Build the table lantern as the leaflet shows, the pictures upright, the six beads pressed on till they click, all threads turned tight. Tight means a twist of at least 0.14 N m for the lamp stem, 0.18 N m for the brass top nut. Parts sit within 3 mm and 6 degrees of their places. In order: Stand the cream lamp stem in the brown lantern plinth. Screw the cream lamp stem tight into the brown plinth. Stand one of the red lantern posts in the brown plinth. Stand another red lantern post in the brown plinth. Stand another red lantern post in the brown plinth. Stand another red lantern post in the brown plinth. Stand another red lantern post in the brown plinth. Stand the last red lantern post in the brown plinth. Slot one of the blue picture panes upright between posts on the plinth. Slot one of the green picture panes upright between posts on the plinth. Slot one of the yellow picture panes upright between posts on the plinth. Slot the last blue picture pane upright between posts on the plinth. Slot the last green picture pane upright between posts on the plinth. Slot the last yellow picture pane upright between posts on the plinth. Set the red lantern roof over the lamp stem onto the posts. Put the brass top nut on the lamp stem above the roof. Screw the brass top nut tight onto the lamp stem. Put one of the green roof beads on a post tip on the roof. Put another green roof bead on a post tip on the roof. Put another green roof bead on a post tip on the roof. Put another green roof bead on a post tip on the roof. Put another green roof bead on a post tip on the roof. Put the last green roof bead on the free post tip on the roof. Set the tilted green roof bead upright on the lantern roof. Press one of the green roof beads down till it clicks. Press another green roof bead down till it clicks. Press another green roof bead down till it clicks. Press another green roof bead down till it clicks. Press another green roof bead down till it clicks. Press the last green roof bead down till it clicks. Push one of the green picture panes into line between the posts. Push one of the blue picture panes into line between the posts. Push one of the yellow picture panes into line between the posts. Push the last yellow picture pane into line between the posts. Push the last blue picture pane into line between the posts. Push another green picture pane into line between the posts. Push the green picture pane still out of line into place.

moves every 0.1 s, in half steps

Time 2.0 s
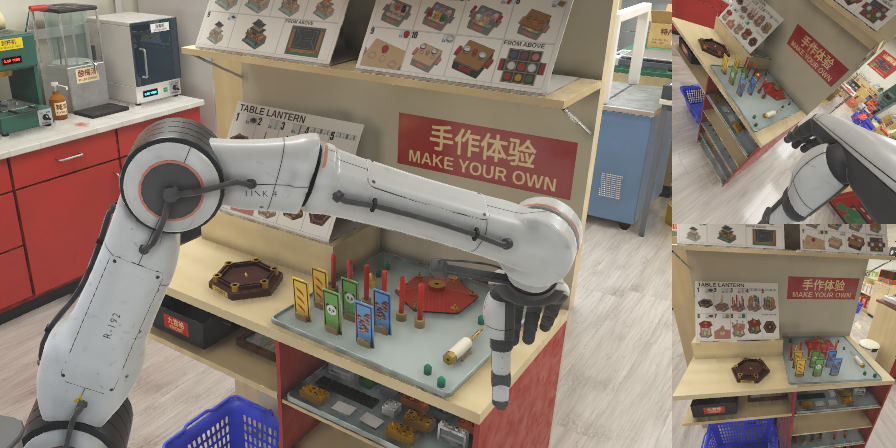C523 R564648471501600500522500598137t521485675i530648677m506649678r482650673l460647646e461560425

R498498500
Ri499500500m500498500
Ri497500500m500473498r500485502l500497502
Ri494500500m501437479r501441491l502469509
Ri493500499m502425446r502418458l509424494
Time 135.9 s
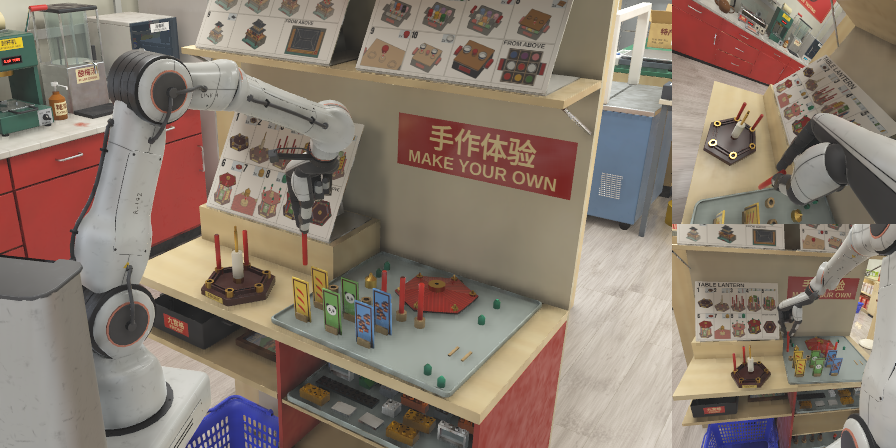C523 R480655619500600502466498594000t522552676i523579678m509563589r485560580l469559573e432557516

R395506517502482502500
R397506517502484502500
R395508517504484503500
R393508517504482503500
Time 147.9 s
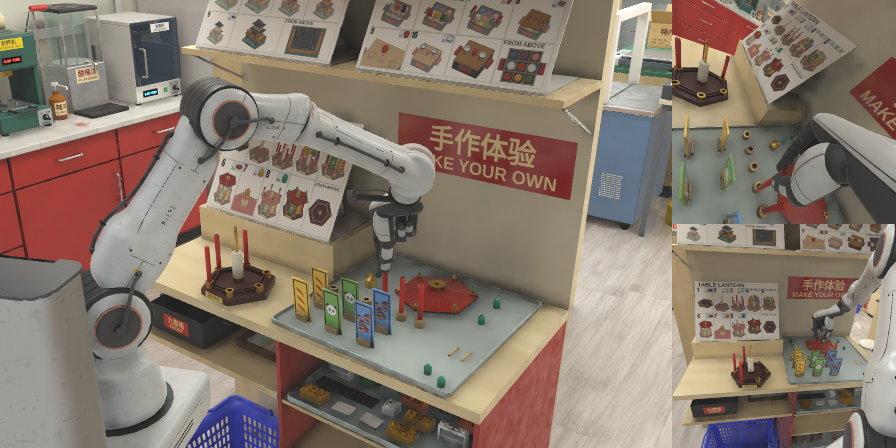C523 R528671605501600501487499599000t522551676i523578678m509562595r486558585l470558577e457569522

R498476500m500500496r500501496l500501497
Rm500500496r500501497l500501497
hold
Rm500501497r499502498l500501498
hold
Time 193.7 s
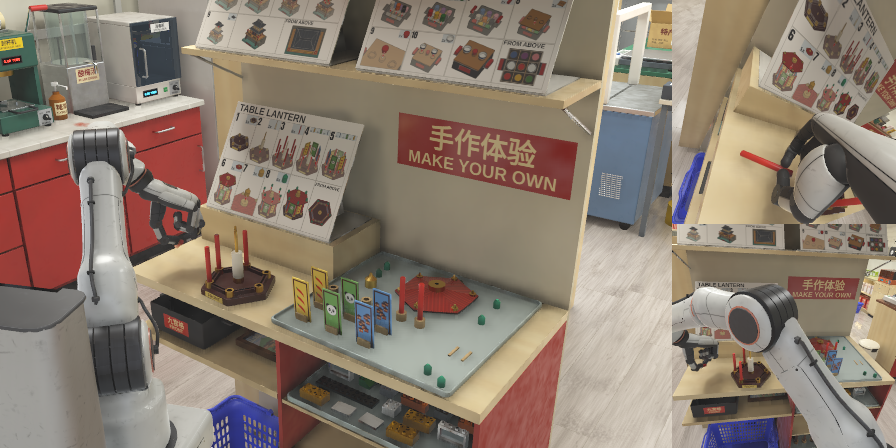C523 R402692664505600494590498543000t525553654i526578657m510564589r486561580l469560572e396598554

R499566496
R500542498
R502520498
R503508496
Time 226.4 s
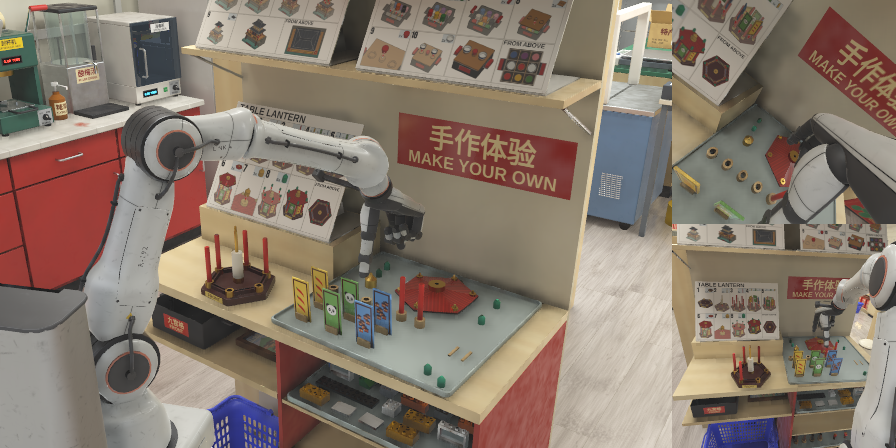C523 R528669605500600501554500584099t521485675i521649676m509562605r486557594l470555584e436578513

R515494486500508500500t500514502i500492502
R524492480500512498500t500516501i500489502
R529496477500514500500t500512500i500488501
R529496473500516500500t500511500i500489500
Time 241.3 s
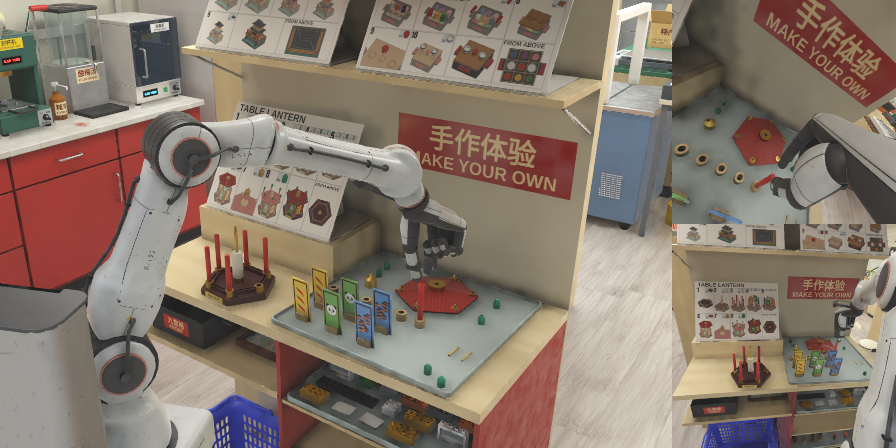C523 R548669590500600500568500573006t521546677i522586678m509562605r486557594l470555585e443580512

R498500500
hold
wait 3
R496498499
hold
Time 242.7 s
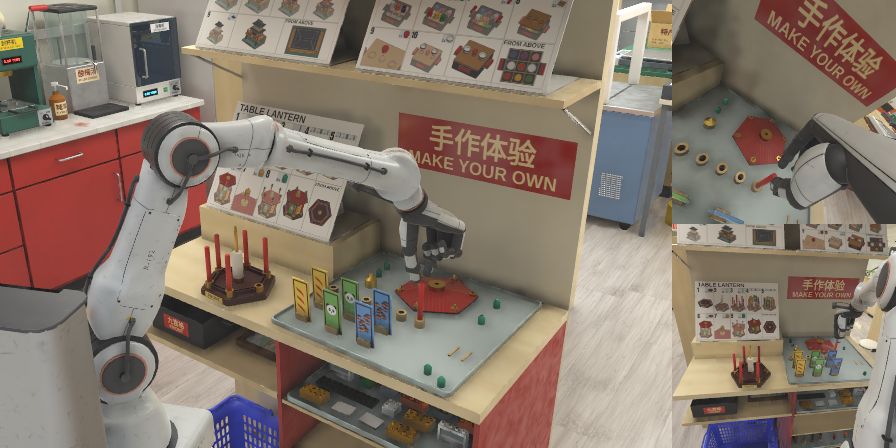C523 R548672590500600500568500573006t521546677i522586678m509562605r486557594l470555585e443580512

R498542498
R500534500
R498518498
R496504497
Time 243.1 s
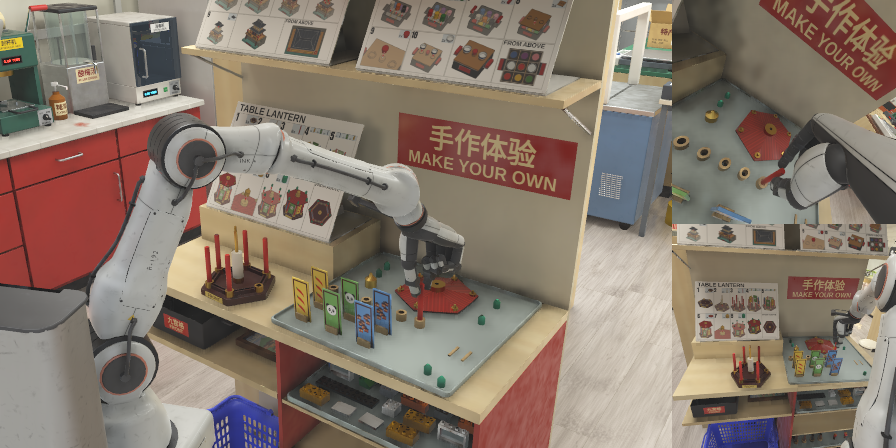C523 R548679590500600500568500573006t521546677i522586678m509562605r486557594l470555585e445581513

hold
R498498500t500503500i500497500
Rt500505500i500495500
Rt500505500i500495500
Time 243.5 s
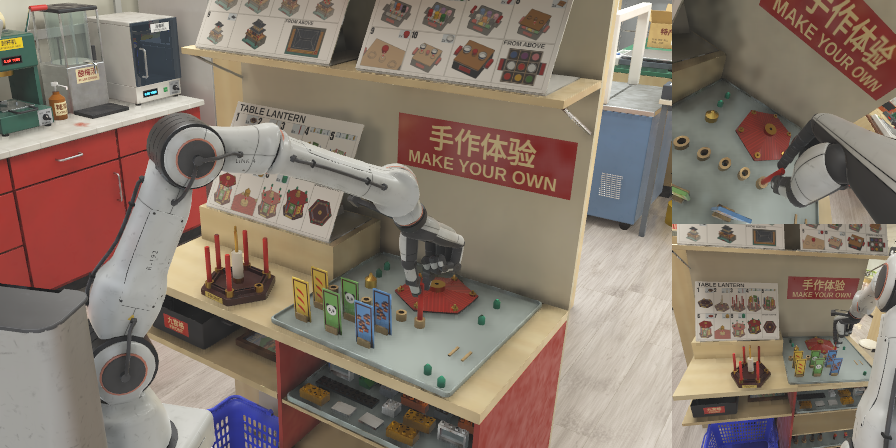C523 R548679590500600500568500573001t521550677i522582678m509562605r486557594l470555585e444581513

Rt500505500i501494500
Rt500501499i500498499
Rt500504498i501495498m500500498r500500498l500501499
Rt501508497i501492497m500499495r500500496l501500496
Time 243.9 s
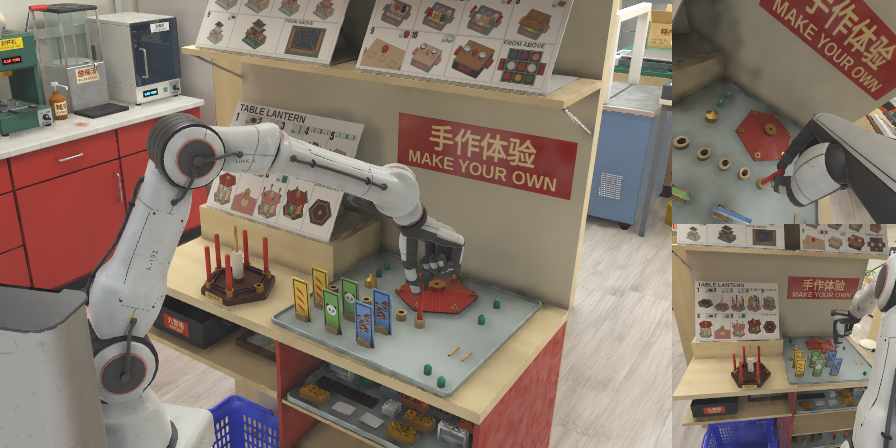C523 R548679590500600500568500573000t521551676i523580678m509562604r486557593l470556584e444581513

Rt501510497i501491497r500500496l501501496
R498494500m500500495r500500496l501501496
R498480500m500500495r500500496l501501496
R498464500m500500496r500500496
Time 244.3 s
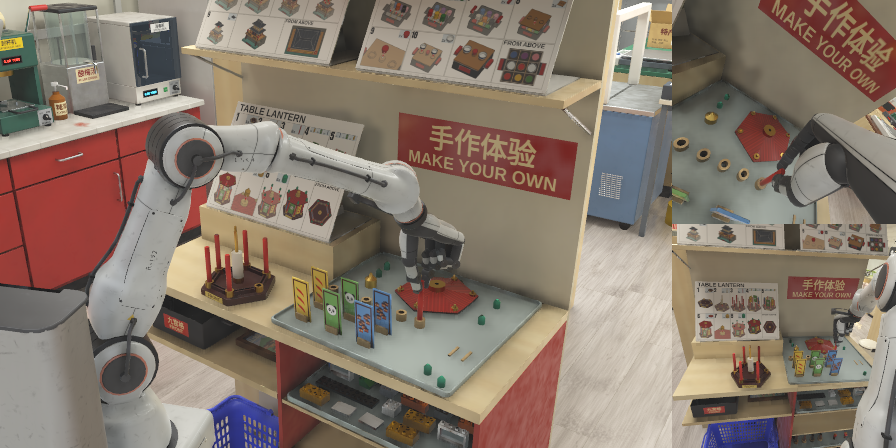C523 R548676590500600500568500573000t521552676i523580678m509562597r486557587l471557578e444581513

R498456498m500500496r500501496l500501497
R498460498m500500496r499501496l500501497
R498476500m500500496r499501496l500501497
R498492500t502509498m500500496r499501497l500501497
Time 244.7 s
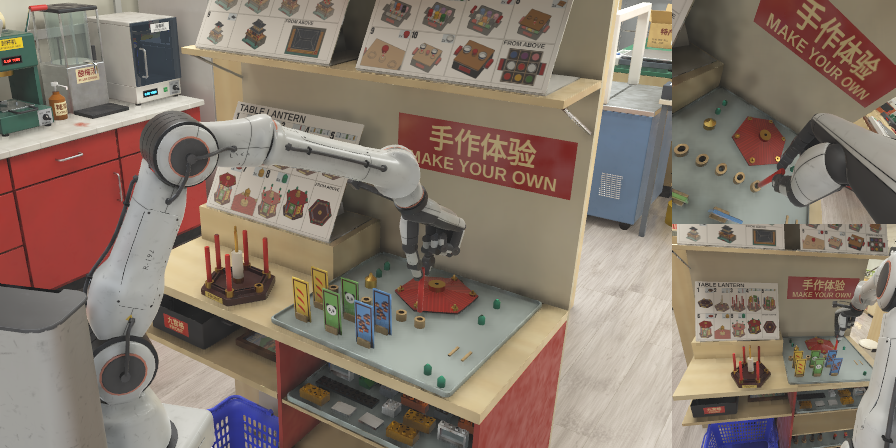C523 R548669590500600500568500573000t521552676i523580678m509562593r486558582l470558574e442580512

hold
Rm500501497r500502498l500501498
R496496499
R491490504
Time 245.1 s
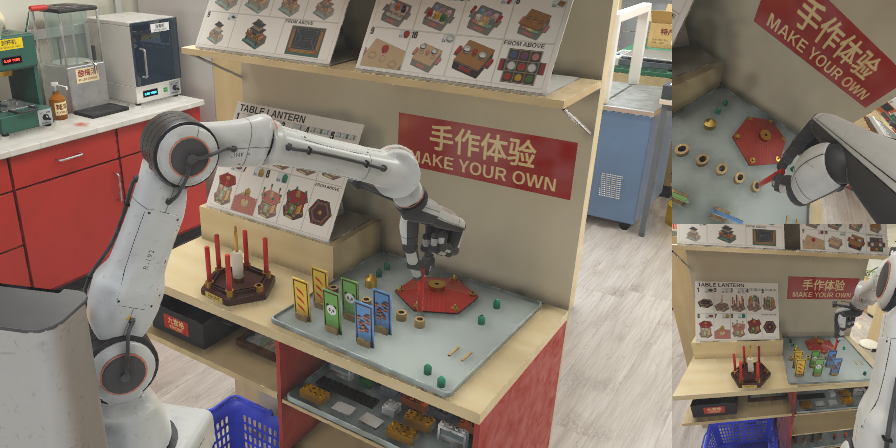C523 R548669590500600500568500573000t521552676i523580678m509563589r486559580l469559572e442580512

R482484511m500501499r499502499
R459488525
R437494541
R421498552
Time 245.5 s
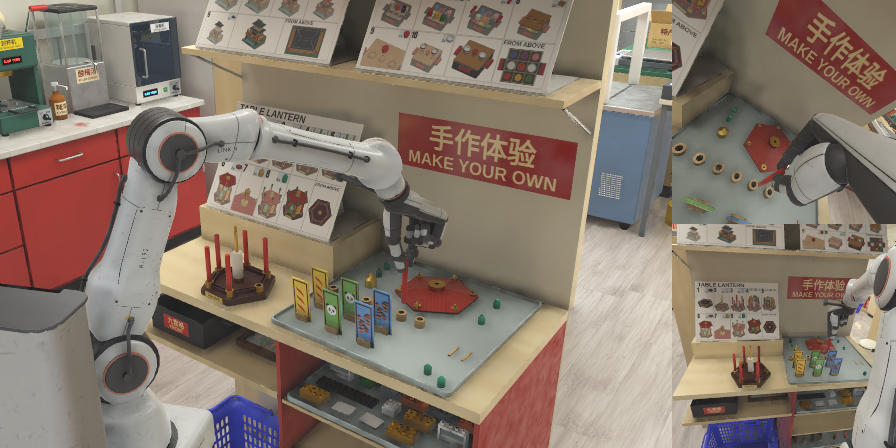C523 R537667597500600500568500573000t521552676i523580678m510564589r485561579l469559572e438579512

R414498555
R410498556
R408498556502500500500
R407498552502498498500
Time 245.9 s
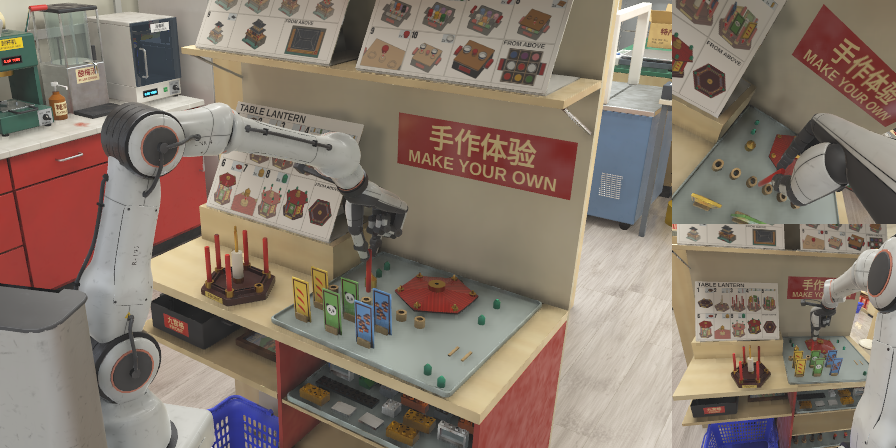C523 R518667610501600501568499573000t521552676i523580678m510564589r485561579l469559572e429576511

R404498545
R403498539500500500500
R400498534
R399498528
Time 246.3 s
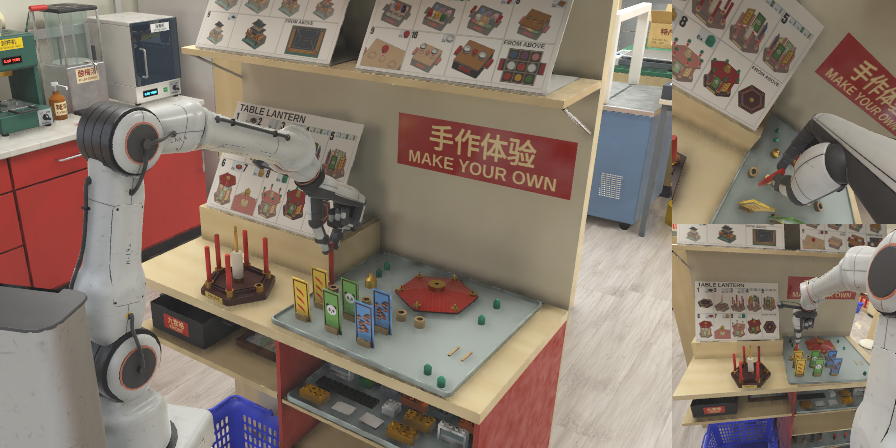C523 R496667618502600501568498573000t521552676i523580678m510564589r485561579l469559572e422575508

R396498521
R395498515
R396498513502500500500
R396498511
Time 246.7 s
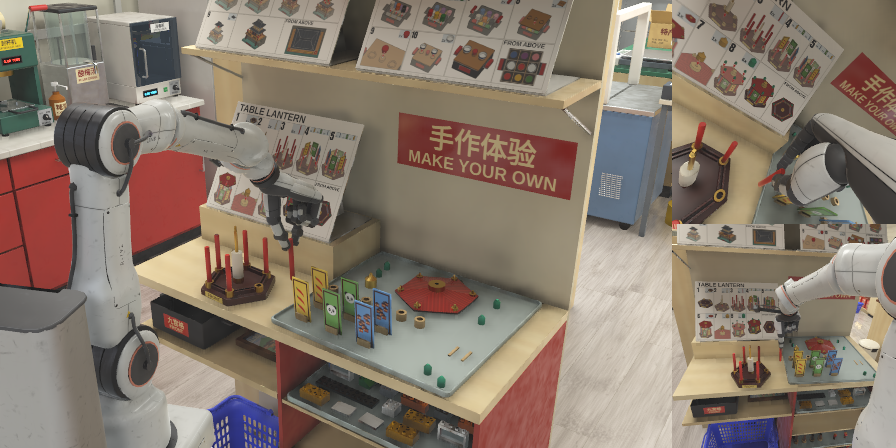C523 R473667622503600502568496573000t521552676i523580678m510564589r485561579l469559572e416574502

R401498508
R415500508
R436502506
R463510503
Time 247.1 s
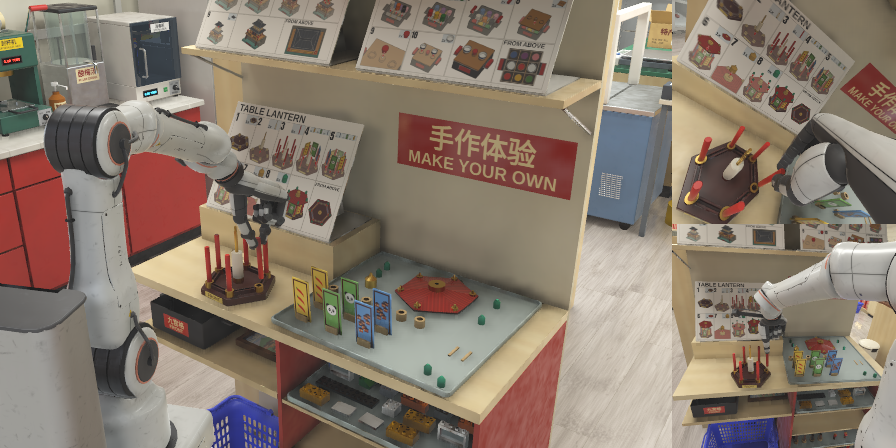C523 R456667624503600502568496573000t521552676i523580678m510564589r485561579l469559572e413573499

R488516500
R498514498
R500506498
hold
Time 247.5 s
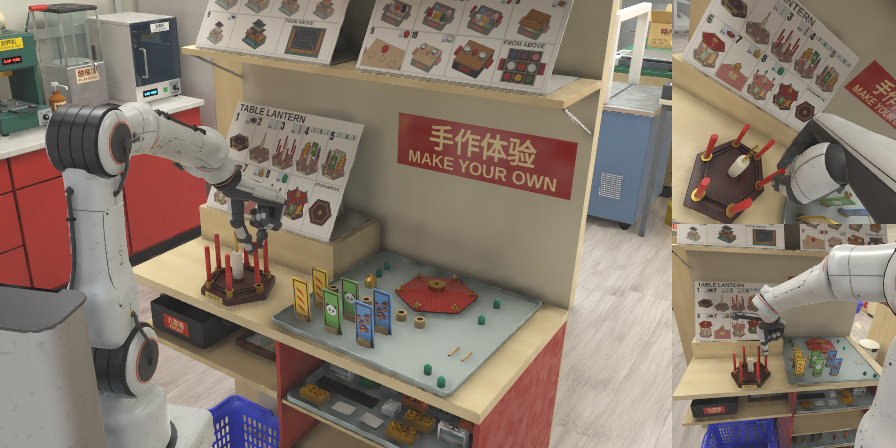C523 R455670624502600502568497574000t521552676i523580678m510564589r485561579l469559572e414573499

Rt503509497
hold
hold
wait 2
R502500498
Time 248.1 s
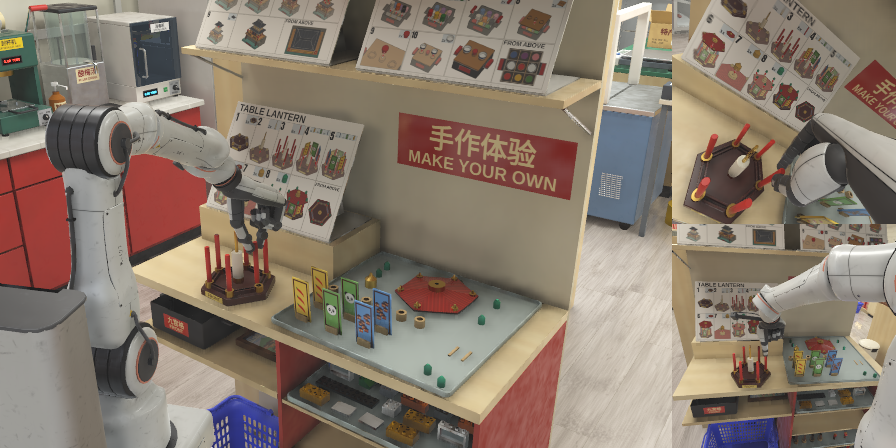C523 R455670624502600502568497574000t522552676i523580678m510564589r485561579l469559572e414573499

hold
R502500498
hold
hold
R500498498
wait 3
R500502498
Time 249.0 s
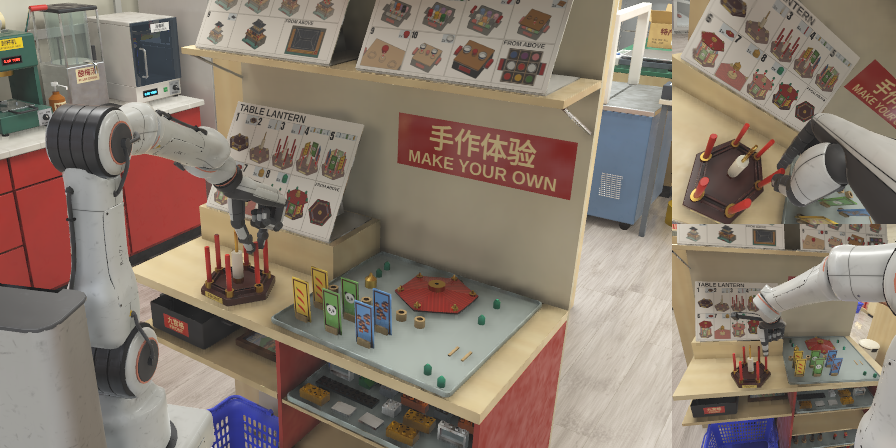C523 R455670624502600502568497574000t522552676i523580678m510564589r485561579l469559572e414573500

R502506498
R502510498
R500510498
R500508500
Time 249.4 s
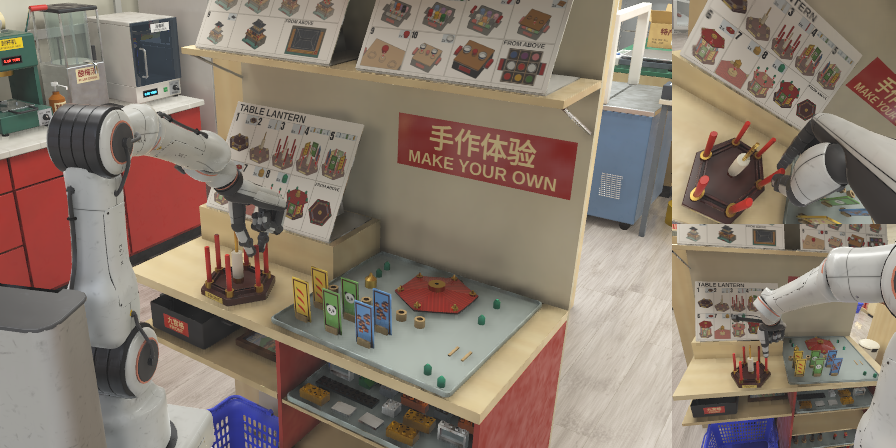C523 R455672624502600502568497573000t522552676i523580678m510564589r485561579l469559572e414573500

R500508500
R500508498
R500508498
R500508498
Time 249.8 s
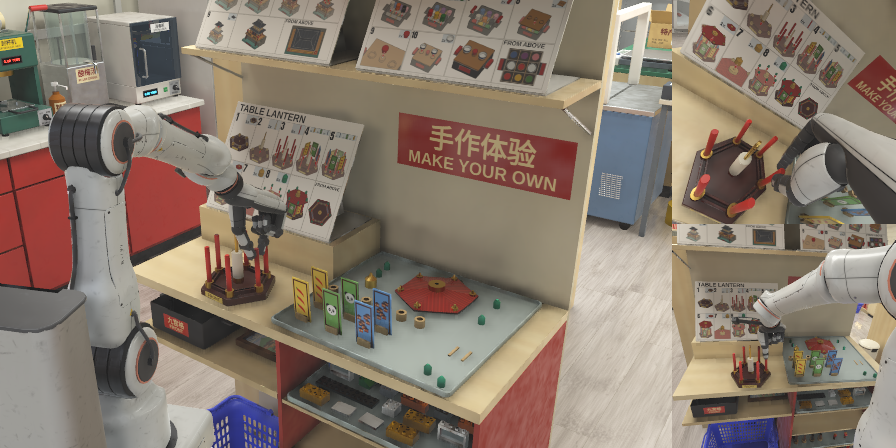C523 R455675624502600502568497573000t522552676i523580678m510564589r485561579l469559572e414574501

R500508498
R500504498
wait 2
Rt501504499i501496499
Rt500501500i500499500
Rt500499500i500501500
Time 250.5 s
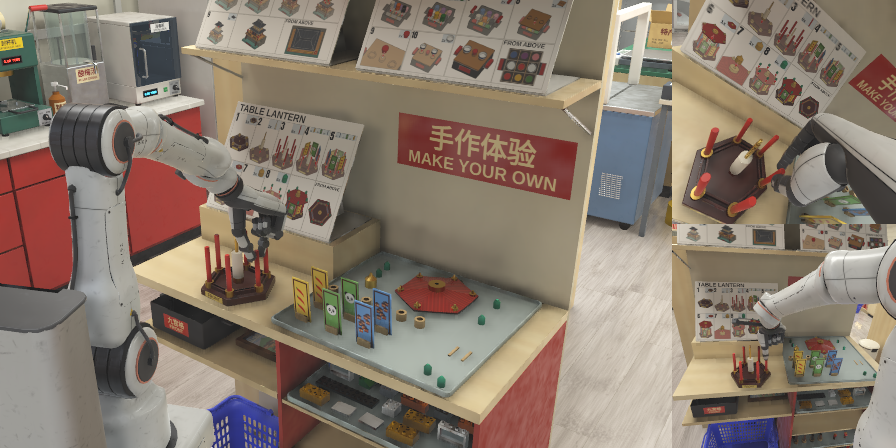C523 R455675624502600502568497574000t522551676i523581678m510564589r485561579l469559572e414574501

Rt500498500i499501500
Rt500498500i499502500
Rt501498500i500503500
hold
Rt500499500i500503500m500500503r500499502l500499502
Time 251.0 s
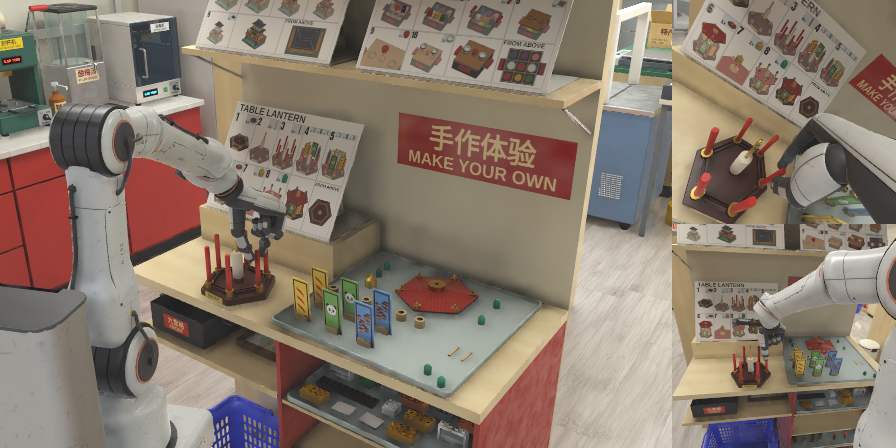C523 R455676624502600502568497574005t522548676i523584678m510564589r485561579l469559572e414574501

Rt499499500i499503500m500498510r500497509l501497508
Rt499499500m500499507r501498506l500498505
Rm499499510r501499503l500498508
Rt500499500m499500508r500500503l501499506
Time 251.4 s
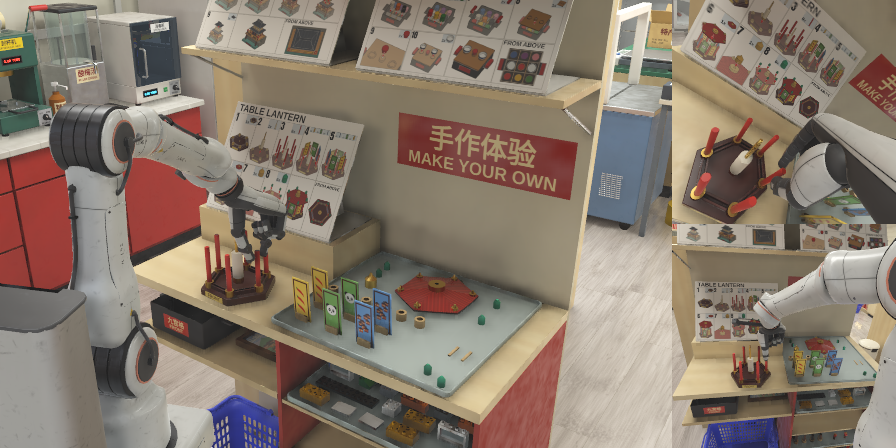C523 R455676624502600502568497574006t521547676i522587678m509562598r486558586l469556579e414574501

hold
Rm500500503r500500503l501500502
Rr500500503
R500492498r500500503
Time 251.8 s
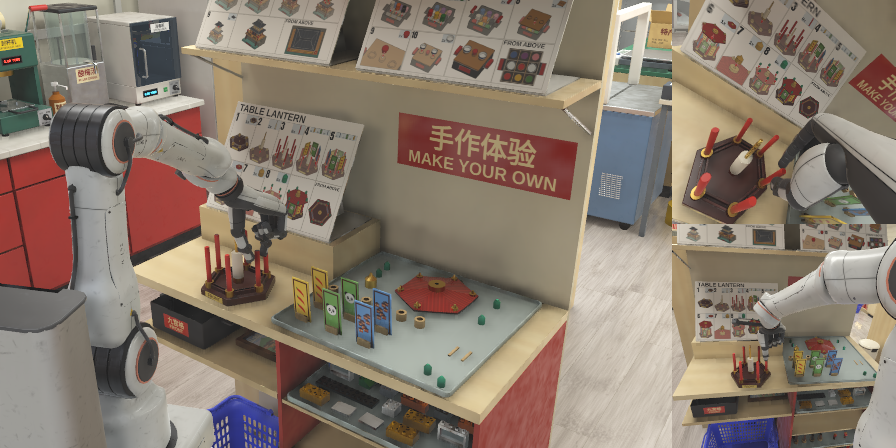C523 R455675624502600502568497574007t521547676i522587678m509562605r486558591l470556584e414574501

R500480498r500500503
R500464498r500499502
R500452498
R500454500
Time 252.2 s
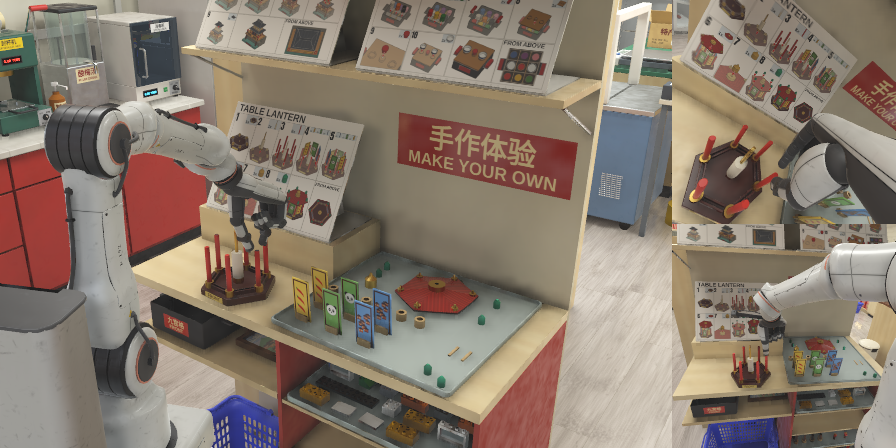C523 R456667624502600502568497573007t521547676i522587678m509562605r486557594l470556584e413573499

R500464500
R500478498
R500488498
hold
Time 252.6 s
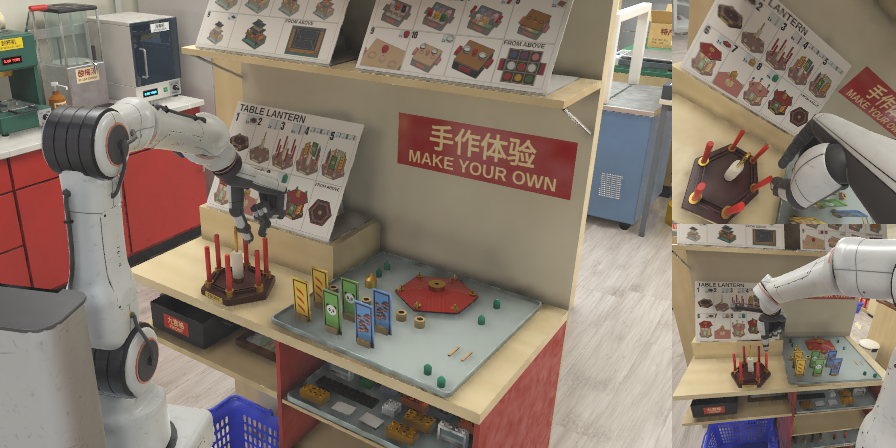C523 R456663624502600502568497573007t521547676i522587678m509562605r486557594l470556584e413573497

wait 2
Rt500498501i500503501m500500501
Rt499485503i500517503m499501516
Rt499464504i502531504m498513545
Rt500454500i508543500m497551564
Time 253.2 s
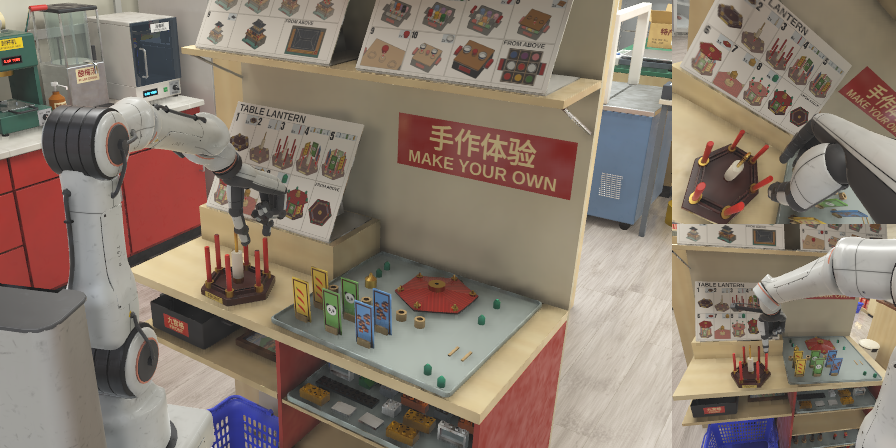C523 R456663624502600502568497573035t520528680i522606682m508563629r486557594l470556584e413573497

Rt501457496i507534498m499579550
Rt501473495i509527495m502561521
Ri505515496m503532501
Rm502514499
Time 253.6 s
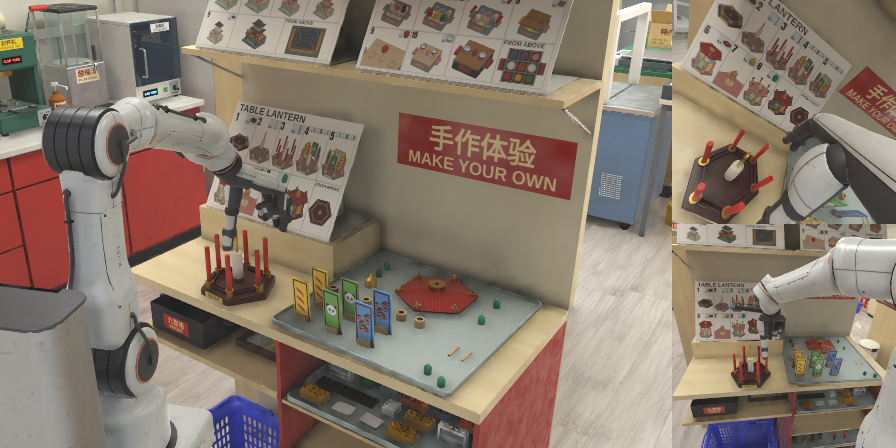C523 R456663624502600502568497574137t521485676i533647678m508641678r486557594l470556584e413573497

hold
hold
R510496492500500498500t500505501i500490501m500491500
R519494483498500498500t500511501i500485501m500488500
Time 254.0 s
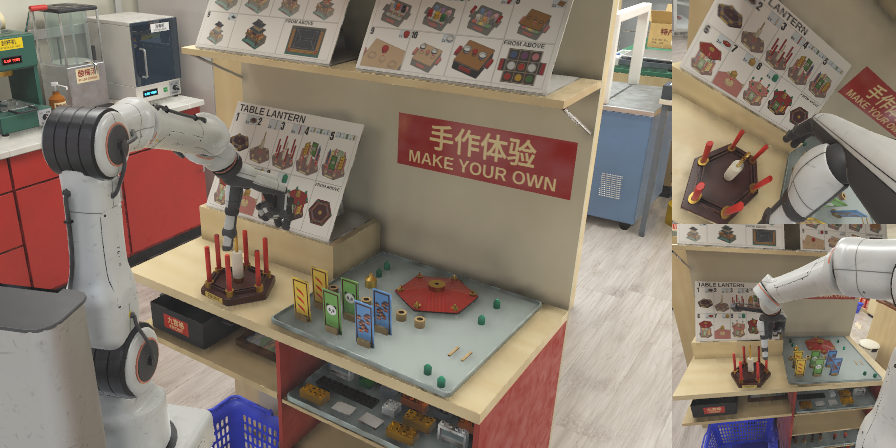C523 R456663623502600502568497574137t521486676i533645677m509646678r486557594l470556584e413573497

R530498471496498497500t500514501i500486501m500488500
R537502464496498497500t500513500i500488500m500488500
R542502461496498497500t500512500i500488500m500488500
R542502461497498495500t500512500i500488500m500488500
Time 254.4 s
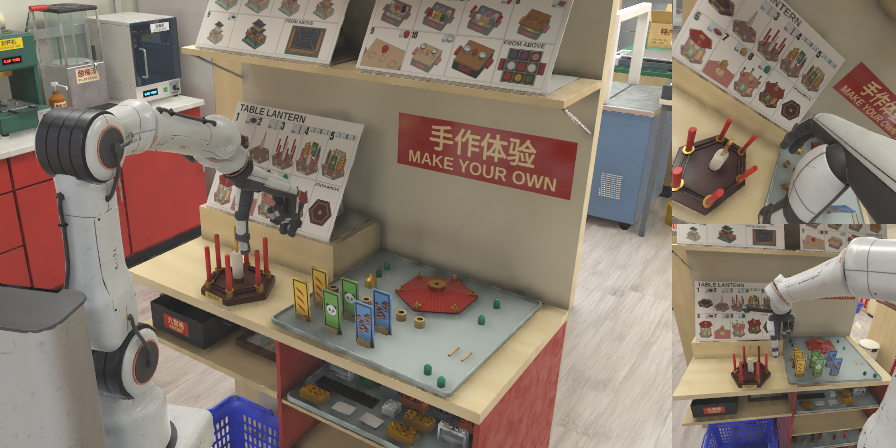C523 R464663616504600500567498575102t522504677i533626678m509628678r486557594l470556584e412573494

R542502461497498495500t500512500i500488500m500488500
R542502459495500495500t500511500i500488500m500488500
R544504461495500495500t500510500i500488500m500488500
R544502461497498495500t500510500i500488500m500488500
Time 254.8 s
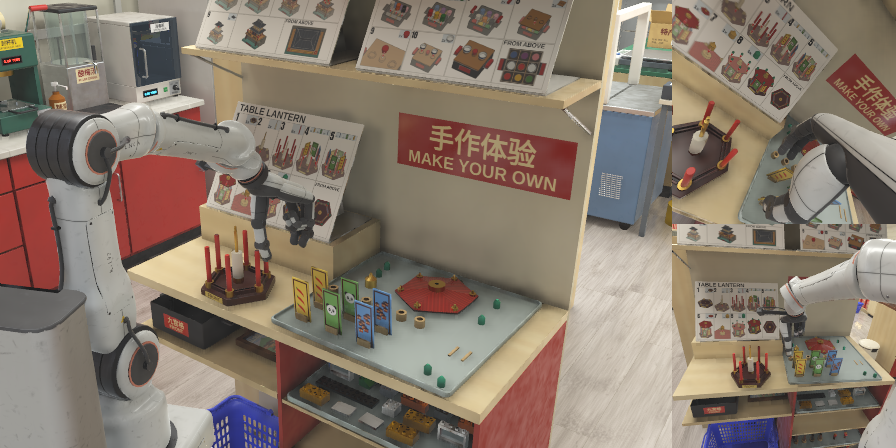C523 R474664607508600497566497575072t522518677i533610678m509613678r486557594l470556584e411573490

R542502461496498497500t500510500i500488500m500488500
R540504461494498497500t500510500i500488500m500488500
R542504463495498495500t500510500i500488500m500488500
R542502463497500495500t500510500i500488500m500488500
